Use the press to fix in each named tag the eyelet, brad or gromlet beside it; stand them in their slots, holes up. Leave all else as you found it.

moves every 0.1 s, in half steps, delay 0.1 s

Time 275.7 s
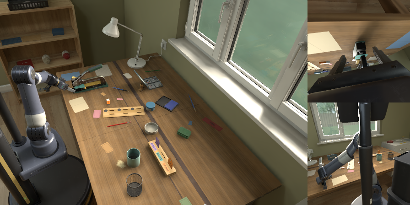C542 R357782596543576549423502564085e338686501

R503500480494466506500
R501500480494466504500
R501498484496470504500
R503500486498478504500
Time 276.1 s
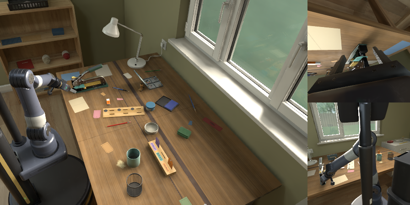C542 R357782593530579554411502546085e339685493

R502500490498484502500
R500500494498490500500
hold
R500500498
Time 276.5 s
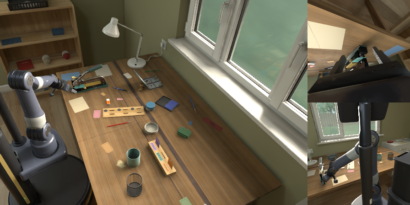C542 R358782591525579556408502539085e339685490

hold
hold
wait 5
R498488502498506502460
R496476504498512502460
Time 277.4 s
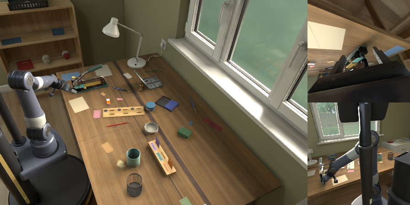C542 R357780592526580554409501542079e339685490

R492462508496520500460
R490452510496528500460
R489444512498534500460
R489442512500536498460
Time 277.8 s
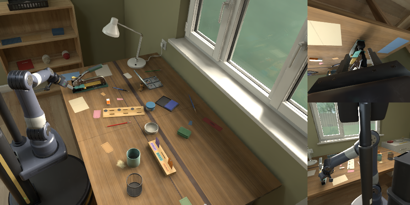C542 R355771593535581547418502557047e339685491

R489440512500536498460
R489442512502536498462
R491442512504534496500
R497442514506534496500
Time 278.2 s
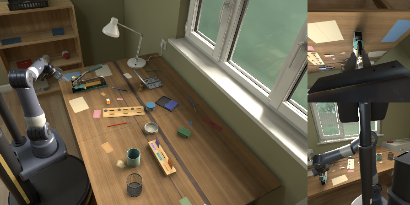C542 R352757597549579536439503579007e338686495

R517438523508532496500
R537432532508530496500
R560438537504520498500
R578448539502510498500
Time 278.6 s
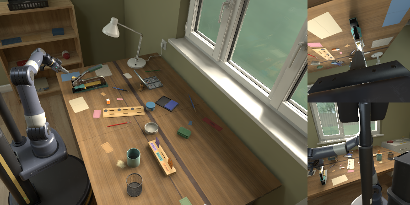C542 R362744604556577529454500589000e337686502

R586456540
R588458542
R590466544
R594478544
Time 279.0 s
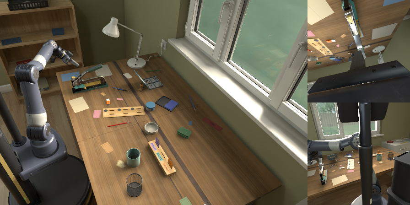C542 R379736613557577529455500589000e341688511

R594496544
R594510544
R592522544
R586528542
